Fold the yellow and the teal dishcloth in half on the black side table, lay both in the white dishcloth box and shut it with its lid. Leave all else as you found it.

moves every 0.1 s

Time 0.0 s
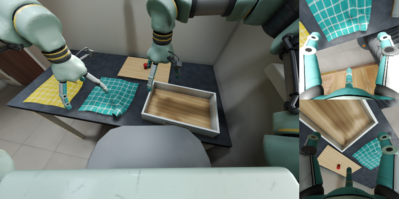C554 R509579338500600500400500499142t500418647i571541647m429541647e577516318 L436582319500600500600500501142t500582647i571459647m429459647e374537290

R501499499 L501499499
B500503499
B499511496
B499522492
B498533489
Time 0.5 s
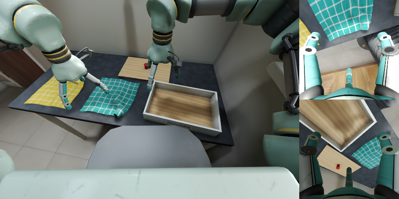C554 R509579338500600500400500499142t500418647i571541647m429541647e576516318 L436582319500600500600500501142t500582647i571459647m429459647e374537289

B498542486
B498551483
B498558480
B498562478
B498565477
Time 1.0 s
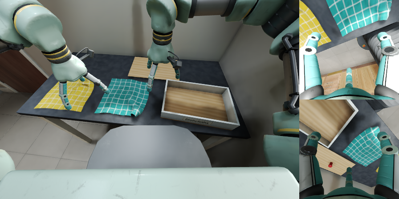C554 R509579338500600500400500499142t500418647i571541647m429541647e576516318 L436582319500600500600500501142t500582647i571459647m429459647e374537290

B498566477
B497565477
B497562479
B498557480
B498551483
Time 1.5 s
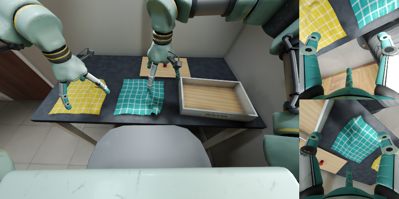C554 R510579338500600500400500499142t500418647i571541647m429541647e580516319 L437582319500600500600500501142t500582647i571459647m429459647e377537290

B498542485
B498533489
B499522492
B500511496
hold
